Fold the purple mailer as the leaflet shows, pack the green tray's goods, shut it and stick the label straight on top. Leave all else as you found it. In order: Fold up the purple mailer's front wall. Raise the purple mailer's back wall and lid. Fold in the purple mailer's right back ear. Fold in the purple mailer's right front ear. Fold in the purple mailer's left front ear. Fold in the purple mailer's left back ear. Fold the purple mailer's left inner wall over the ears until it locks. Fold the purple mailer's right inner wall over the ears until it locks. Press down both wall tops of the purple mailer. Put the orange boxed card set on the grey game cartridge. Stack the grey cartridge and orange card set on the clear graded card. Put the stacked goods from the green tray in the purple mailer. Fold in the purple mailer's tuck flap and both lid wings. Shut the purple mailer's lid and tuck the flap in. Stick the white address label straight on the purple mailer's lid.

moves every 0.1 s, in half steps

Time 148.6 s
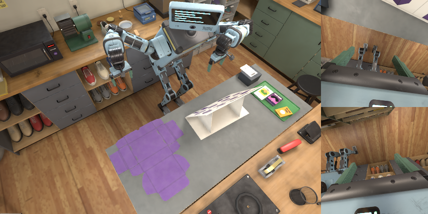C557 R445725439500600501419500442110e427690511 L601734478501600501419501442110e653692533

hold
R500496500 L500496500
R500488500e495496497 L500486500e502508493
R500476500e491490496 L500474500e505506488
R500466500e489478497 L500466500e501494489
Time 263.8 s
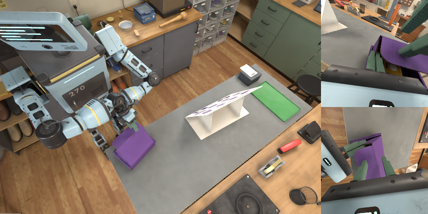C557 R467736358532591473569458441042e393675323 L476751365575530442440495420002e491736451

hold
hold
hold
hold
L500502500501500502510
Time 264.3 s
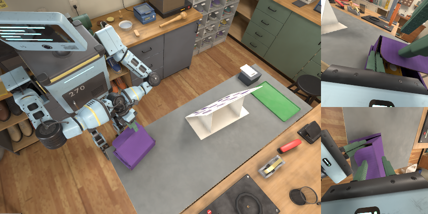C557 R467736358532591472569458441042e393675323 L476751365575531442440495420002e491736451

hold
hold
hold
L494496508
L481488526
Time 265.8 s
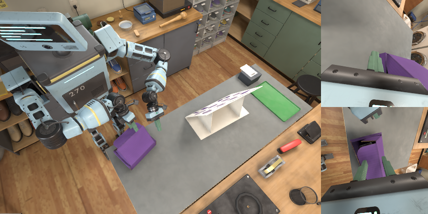C557 R467736358532591472569458441042e393675323 L505758365524570432433462436000e507711478

L513512452507520544500
L509512452506518542500e507490454
L506514450506518542500e499514446
L495514447507520544500e489530434
L468520439507522546500
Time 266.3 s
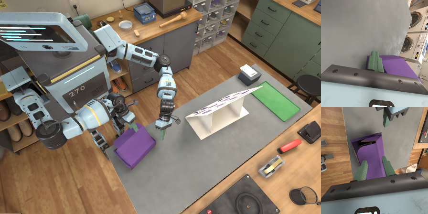C557 R467736358532591472569458441042e393675322 L506761353487576436441442443000e508711464

L446522430505522546500
L434526432507520544500
L438522445506516536500
L451512475501508518500
R501506498 L468506499500502506500
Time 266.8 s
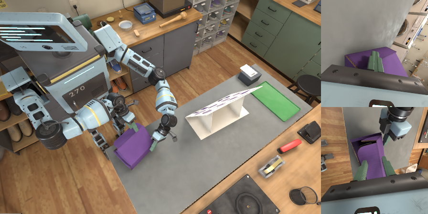C557 R467736357532591473569458441042e393675323 L490766338452568445455427449000e500719443

R505522496 L485502506
R508536493500502500500
R508542493
R505544496
R503542497e503518503
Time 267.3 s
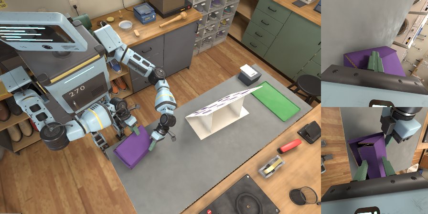C557 R468745356532591472568458440043e394680323 L489767339452568445456427449000e500720444

R502542499e503516503
R498542501
R493546504
R491546505500500500497
R490542507504500507514
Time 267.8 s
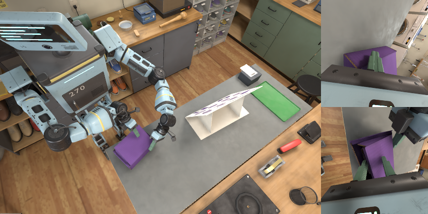C557 R467756358532591472568458440042e394685324 L489767339452568445456427449000e500719444

R483530513514500521500
R481522514523500529514 L514492506497502497510
R481522514522500527500 L550474523491506490506
R483530513519500522500 L577456544479514479509
R488532510513500515500 L577446571462526463500e528484588
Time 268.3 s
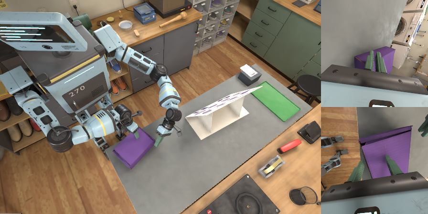C557 R463762361513598489574483435063e395690324 L501760345455566440443427461011e502718449

R492530509507500508500 L564448592451536452509e523490614
R495518506 L558450600445540447500e510498620
R495498497501500504497 L554458599445540445500e497502611
R489466478 L547468597445540447500e490504601
R484438459502500501489 L542474594448538449505
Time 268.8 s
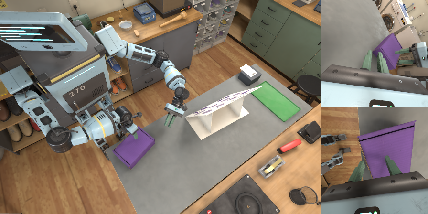C557 R461760359510599491575486435053e394691323 L516749372459551425411459521022e505717480

R474438445506500505500e462460461 L539480593448538449500
R466450433506500507500e453464460 L539478593448538449500
R460458426507500508489 L540480595448538449500
R459460424507500508500 L541480597448540449500
R459458424505500509490 L544478600447540447505
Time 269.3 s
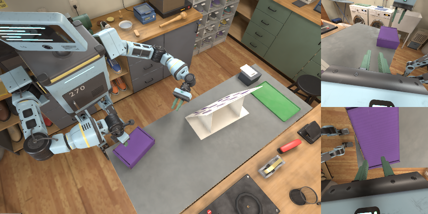C557 R451747340504600497575495434031e380683312 L527742398450533420421522558027e500718495

R456454419505500509500 L545476606444540443500
R457456423507500508500 L548478609445538441500e505494496
R474474453 L557482609458524441500e507480508
L566484606474504445504e500470529
R501500502 L573490602492480450500e485460565
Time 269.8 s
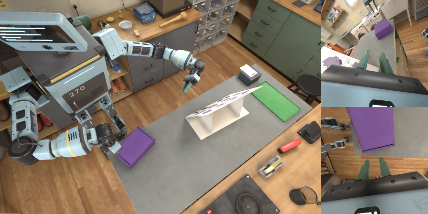C557 R443739328500600500576500435027e370679307 L544736427451529418459575551031e500715499

L575494595502462458500e477450586
L563496573506462469500e476446576
L548496551504470478500e482452553
L541498540505474482500e483458542
L539502541505474482500e480470539
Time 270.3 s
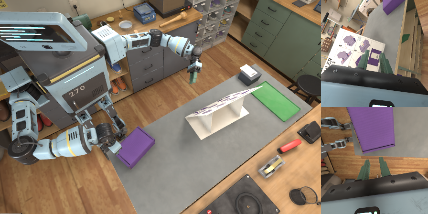C557 R443740328500600500575500434027e370679307 L559736444487541410465583543031e495702517

L541498542505474482504e475484534
L543500546505472482500e473508529
L543498548507470479500e470522527
L544498552507470479500e465530525
L555496561505464476500e464536521
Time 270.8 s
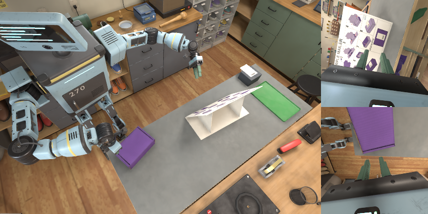C557 R443740328500600500575500434027e370679307 L571735457520545413471587539035e487704525

L573496579507452467500e459538522
L568496576508454469500e464524521
L536498544505474482500
hold
hold
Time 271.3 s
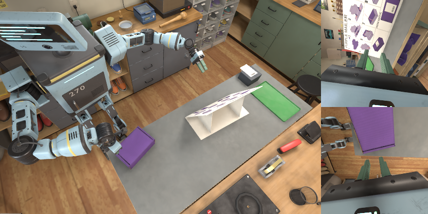C557 R443739328500600500575500434027e370679307 L582734469549542423478591536035e481709529

hold
R500500500
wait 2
B501503500
B501507500
B502510500
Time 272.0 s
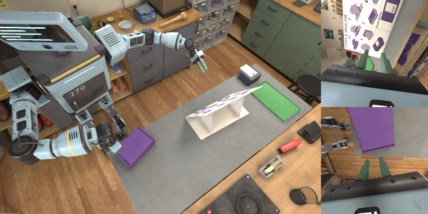C557 R444740328500600500575500434027e371679308 L583734469548542423478591536035e482709530

B503513501
B504517501
B504520501
B505523501
B505526501
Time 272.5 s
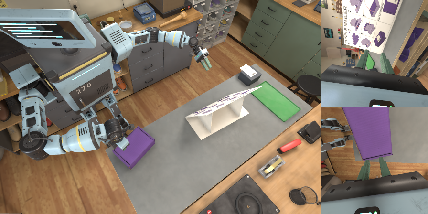C557 R453740334500600500576500435027e380679313 L592734475549542424477591536035e490709535

B506529501
B506530501
B507532501
B507534501
B508536501
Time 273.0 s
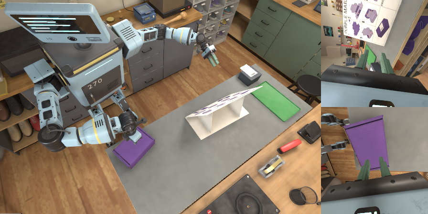C557 R468740343500600500576500435027e395679322 L606734485549542424477591536035e505709545

B508537501
B508538501
B508539501
B508539502
B508539502
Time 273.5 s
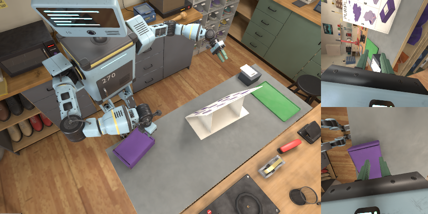C557 R487740355500600500576500435027e414679333 L625734497549542424477591536035e522709556

B508538501
B508537501
B508536501
B507535501
B507533501
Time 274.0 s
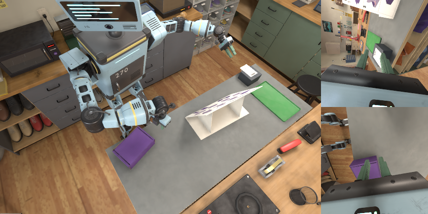C557 R504740365500600500577500436027e433679344 L640734507550542424477591536035e540709568

B506531502
B506529501
B506526501
B505523501
B504521501
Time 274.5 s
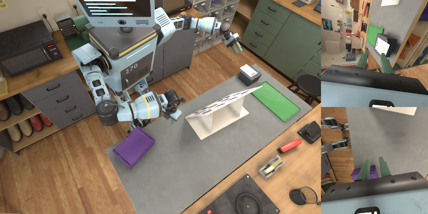C557 R519740374500600500577500436027e446679352 L655735518550542424477591535035e552709576

B504518500
B503514500
B502511501
B502507501
B501504500
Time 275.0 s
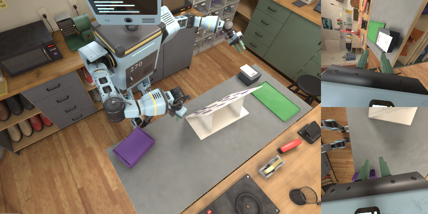C557 R526740378500600500577500436027e453679356 L661735522550542425477591535035e558709580

hold
hold
hold
L508532483
L516566468500502500500
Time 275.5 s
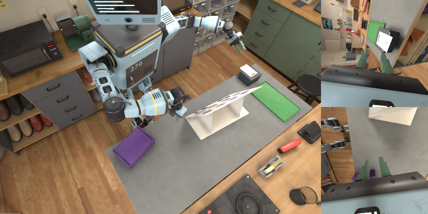C557 R526739378500600500577500436027e453679356 L662737521550542425477591535035e560710579

L519576465497502497500
L518570470493500496500
L514564477487500491500
L511556482484500488500
L513546480486500489500e501568433
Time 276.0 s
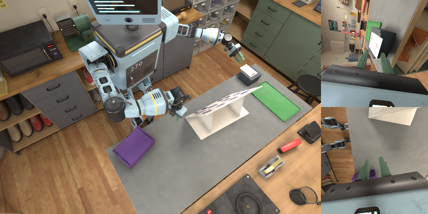C557 R526740378500600500577500436027e453679356 L666755513551532420483595527035e563725566

L517530474490500493497e507566417
L520518467e515552414
L520514467498500499500e519534422
L515504479e513514450
hold
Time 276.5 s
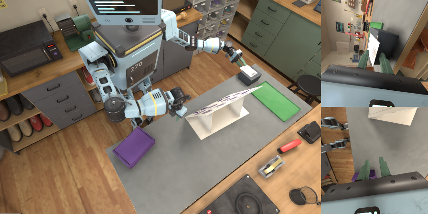C557 R526740378500600500577500436027e453679356 L671760505552526419487597522032e566737547

hold
L499502502501498502468
hold
L500500500500500500500
hold
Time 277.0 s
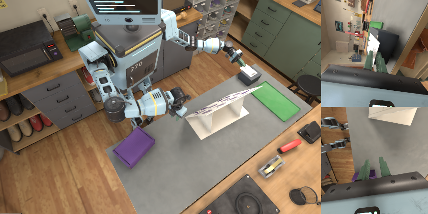C557 R526740378500600500577500436027e453679356 L671760505553526419486597522003e565737547

hold
hold
L499508502
L497480505
L495450510
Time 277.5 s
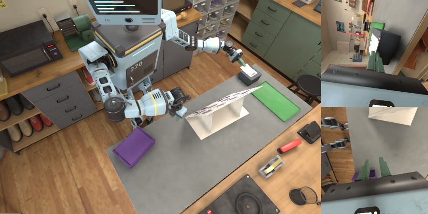C557 R526740378500600500577500436027e453679356 L671758505552525419486597521000e565737547

L490424517
L485420519
L481416526
L480418533
L485448521
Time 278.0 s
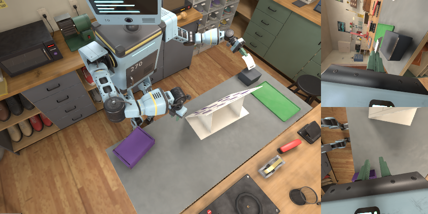C557 R526740378500600500577500436027e453679356 L667736512553526419486597522000e562733559

hold
L500500500
hold
hold
hold
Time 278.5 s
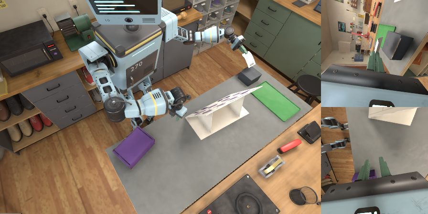C557 R526740378500600500577500436027e453679356 L666734513553526419486597522000e561733560

hold
L501500502
hold
hold
hold
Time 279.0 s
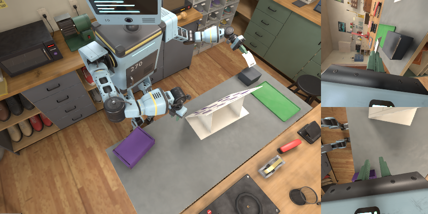C557 R526739378500600500577500436027e453679356 L666734513553526419486597522000e561733560

hold
B499497500
B499494500
B498491501
B497488501
B497485501
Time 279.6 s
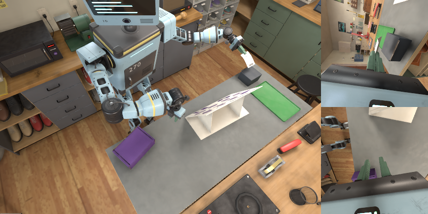C557 R523740377500600500577500436027e450679354 L663734512553526419486597522000e558733558

B496482502
B495479502
B495477502
B495474502
B494472502
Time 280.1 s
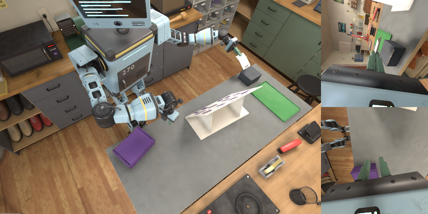C557 R514739371500600500578500437027e441679348 L653734507553526419486597522000e547733552

B493470502
B493468503
B492466503
B492465503
B492464503
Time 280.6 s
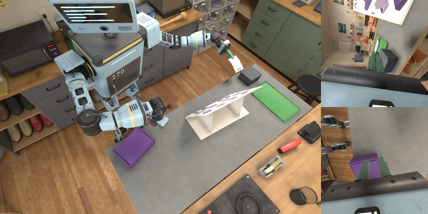C557 R499740362500600500578500438027e427679338 L637734499554526420486597522000e531733544

B492463503
B492462503
B491461503
B491460504
B491460504
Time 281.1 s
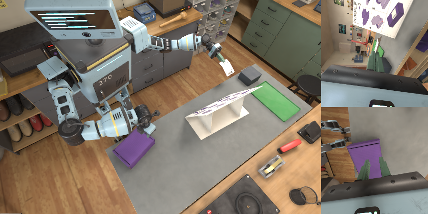C557 R482740351500600500579500439027e410679326 L618734490555526421485597521000e512733533

B492461503
B492462503
B492462503
B491463503
B492464503
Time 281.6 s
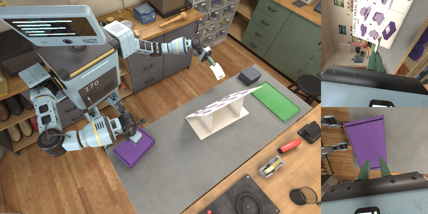C557 R467740341500600500580500439027e394679314 L601734481556526421485597521000e493733523

B492466503
B493468503
B493469502
B494471502
B494473502
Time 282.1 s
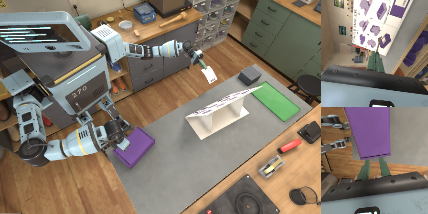C557 R451740330500600500580500440027e380679304 L584734472557526422485597521000e477733513

B494476502
B495478502
B496481502
B497484502
B497486501
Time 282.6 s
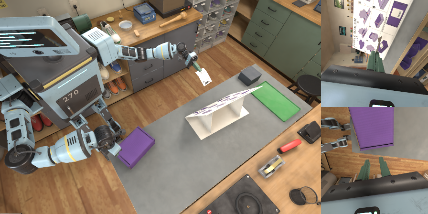C557 R442740324500600500581500441027e371679298 L574734467557526422485597521000e467733508

B497489501
B498493500
B499496500
hold
hold
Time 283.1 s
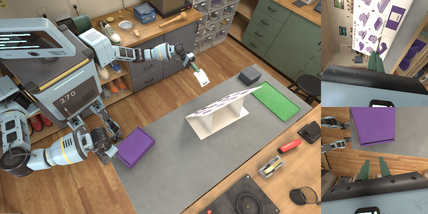C557 R439740322500600500581500441027e368679296 L571734465558526422485597521000e463733506

hold
hold
hold
Le498494507
Le497488518
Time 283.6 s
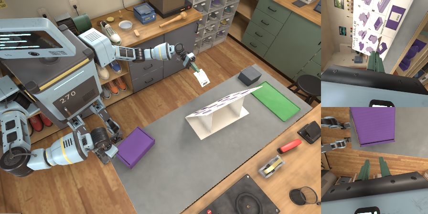C557 R440739322500600500581500441027e368679296 L571734465558526422485597521000e463732506

Le496482522
L485502484e482494524
L453496451500498500500
L426504424500496500500
L417496414499494498500
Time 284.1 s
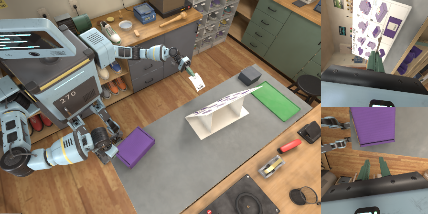C557 R440740322500600500581500441027e368679296 L562734456559526424484596521000e455734513

L414498411500496500500
L411500409500496500500
L411500409498496501500e460512512
L411500407498496501500
L411500407500496500500
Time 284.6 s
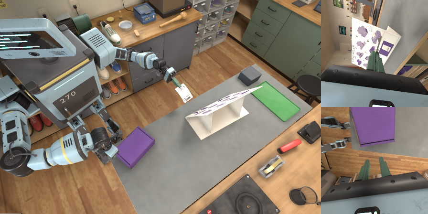C557 R439740322500600500581500441027e368679296 L535734430563526427483597520000e442739516

L413500409500496500500e461566438
L413500409500496500500e456572421
L413502409500496500500e453568411
L413502409500496500500e450562406
L414504411500494500500e446554401
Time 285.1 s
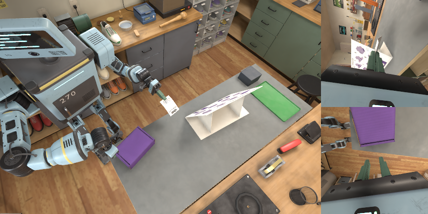C557 R439740322500600500581500441027e368679296 L513734407566526429482597519000e429758494

L416506410500494500500e437544399
L417512407500496500500e426534396
L417514407500496500500e417522399
L417520407502496499500e408510406
L428518417502496499500e433500434
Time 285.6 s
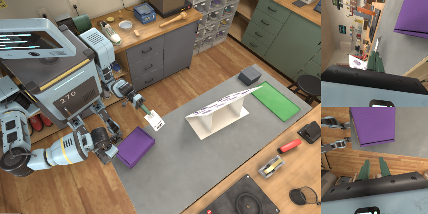C557 R439740322500600500581500441027e368679296 L487737380569526433482597518000e408766467

L461512453500498500500e488498487
L490506488e532502524
L503502503e550502536
Le554500534
R507496502500500500497 L493500492e547496526
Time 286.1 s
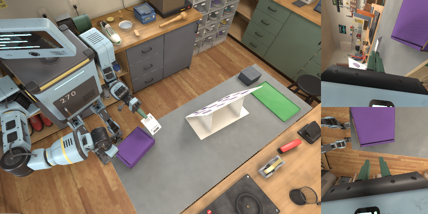C557 R440739322500600500581500441027e368679296 L484738377570526433482597518000e413766470

R539496518500504500500 L462514455500498500500e502500485
R563494532500506500500 L442518429500496500500e460502447
R544498523 L458512450e477502463
R514498506 L485502484e518500499
Le540500515
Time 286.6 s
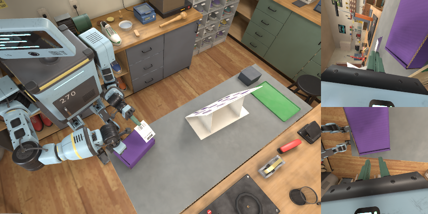C557 R449739326500600500579500439024e377679301 L475741366571526435481597518000e412766465

R522498512499502498497 L481506476e512500490
R556494528500504500500 L446518436500498500500e483500455
R556494528500504500500 L446516436500496500500e500500456
R527498513 L475506470e531500485
Le547498503
